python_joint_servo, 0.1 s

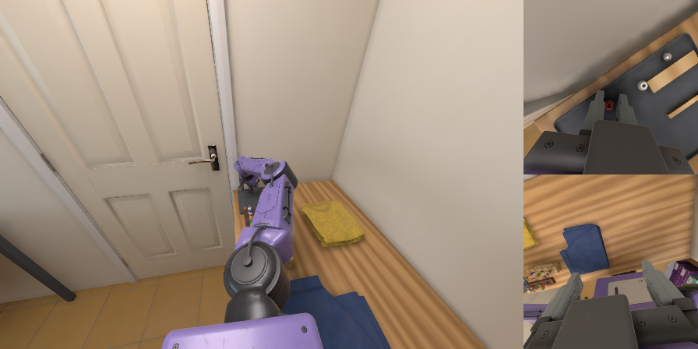R joints 148 2 83 62 88 145 -170, 355 47 496, 0 0 -100, 0 -100 0, 94. L joints 106 66 -72 55 107 -71 -56, 98 879 23, 24 29 -93, 77 -64 0, 22. Torso joints 699. Base. Head 84 33. Camera 59 90 636, 9 83 -55, 99 -10 0
right.servo_j([2.587, 0.038, 1.451, 1.090, 1.531, 2.534, -2.968])
right.gripper.move(0.094)
left.servo_j([1.859, 1.156, -1.263, 0.966, 1.869, -1.238, -0.975])
left.gripper.move(0.022)
torso.move(0.699)
base.move(0.000, 0.000, 0.000)
head.move(1.466, 0.577)

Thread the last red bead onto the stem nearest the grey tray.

right.servo_j([2.588, 0.036, 1.451, 1.088, 1.531, 2.534, -2.968])
left.servo_j([1.856, 1.162, -1.258, 0.958, 1.864, -1.236, -0.971])
left.gripper.move(0.011)
